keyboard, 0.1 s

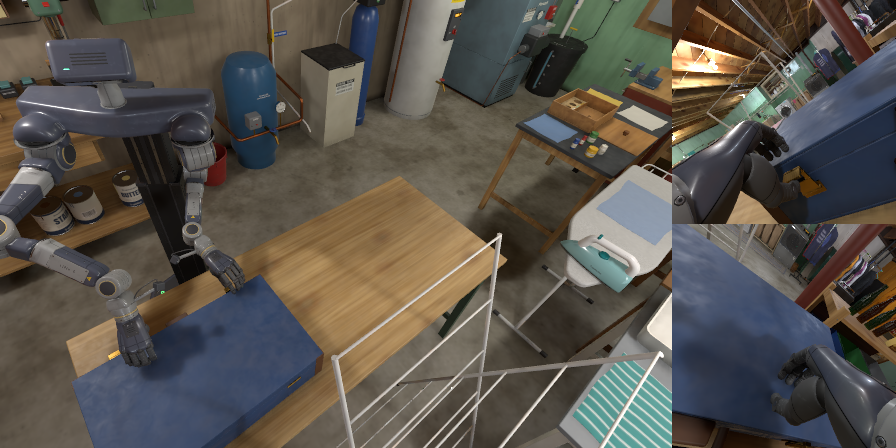R -460 1081 445, 2 100 -3, 48 -3 -88, 23, tips 18 32 123, 21 70 125, 4 69 125, -12 71 121, -28 73 109. L -273 1097 683, 45 80 -40, -60 60 53, 44, tips 15 -17 124, 21 -76 126, 4 -77 125, -12 -77 122, -27 -79 109. Base. Camera 1235, 6 73 68, 100 -9 0

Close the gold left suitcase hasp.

R> z6 thumb -1 -2 1 L> d1 s1 i1 j1 x14
